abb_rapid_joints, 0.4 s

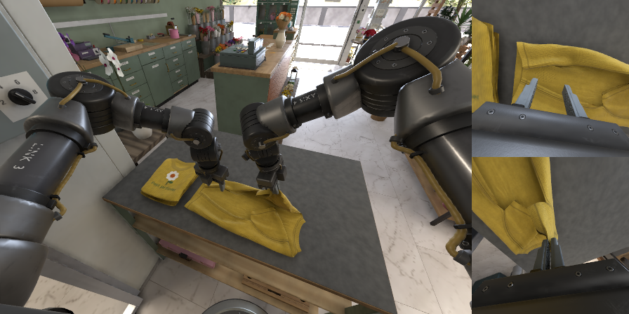R joints 114 -5 -125 98 -70 21 -63, 492 -94 928, 3 -31 -95, 93 -34 14, 5. L joints 101 18 -114 103 -64 -2 -26, 529 125 874, 13 -5 -99, -34 -94 0, 50. Torso joints 702. Base. Camera 133 8 1403, 73 7 -68, 10 -100 0
T_ROB_R: MoveAbsJ [114.2,-5.1,-124.8,97.8,-69.7,20.5,-63.0], vmax, fine, tool0;
T_ROB_R: g_MoveTo 4.7;
T_ROB_L: MoveAbsJ [100.7,17.8,-114.0,103.3,-64.3,-1.9,-25.5], vmax, fine, tool0;
T_ROB_L: g_MoveTo 50.0;
Set_torso [701.8];
Set_base [0.0,0.0,0.0];

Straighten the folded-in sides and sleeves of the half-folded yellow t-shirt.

T_ROB_R: MoveAbsJ [112.8,-5.4,-123.4,103.8,-69.3,13.4,-53.1], vmax, fine, tool0;
T_ROB_R: g_MoveTo 5.7;
